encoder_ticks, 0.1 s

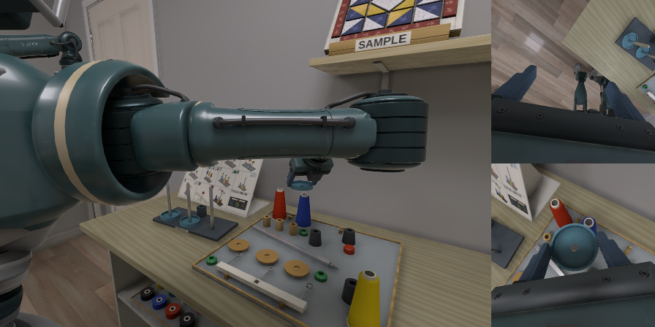R joints 98 85 -105 96 -81 41 -14, 523 -460 993, 63 21 -74, 33 -94 1, 73. L joints 136 41 -118 72 -60 104 -154, 494 308 1231, 0 0 -100, 0 -100 0, 110. Torso joints 412. Base. Camera -224 -430 1217, 96 20 -22, 20 -98 -1
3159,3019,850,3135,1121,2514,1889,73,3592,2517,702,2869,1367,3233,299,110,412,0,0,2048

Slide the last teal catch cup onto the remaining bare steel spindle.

3171,3033,867,3301,870,2550,2252,67,3592,2517,702,2869,1367,3233,299,110,412,0,0,2048
